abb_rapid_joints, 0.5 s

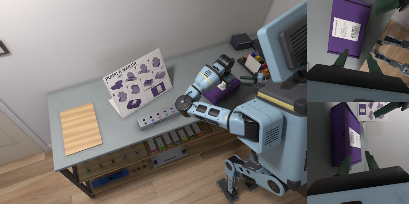R joints 43 46 -51 139 3 -45 -50, 429 -71 123, 71 61 -34, 25 22 94, 44. L joints 92 33 -59 120 78 -100 0, 434 90 177, 6 -24 -97, -98 -20 -1, 55. Torso joints 397. Base. Camera -191 812 1184, 55 -22 -81, -42 -91 -4
T_ROB_R: MoveAbsJ [43.4,45.5,-51.4,138.9,2.8,-44.8,-50.2], vmax, fine, tool0;
T_ROB_R: g_MoveTo 44.3;
T_ROB_L: MoveAbsJ [92.5,32.8,-58.9,119.8,78.1,-100.2,0.0], vmax, fine, tool0;
T_ROB_L: g_MoveTo 55.3;
Set_torso [396.7];
Set_base [0.0,0.0,0.0];

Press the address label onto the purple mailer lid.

T_ROB_R: MoveAbsJ [44.8,45.5,-51.3,139.3,4.2,-45.8,-50.3], vmax, fine, tool0;
T_ROB_R: g_MoveTo 47.3;
T_ROB_L: MoveAbsJ [92.7,33.2,-59.1,119.8,78.8,-100.0,-0.1], vmax, fine, tool0;
Set_base [0.1,0.0,0.0];
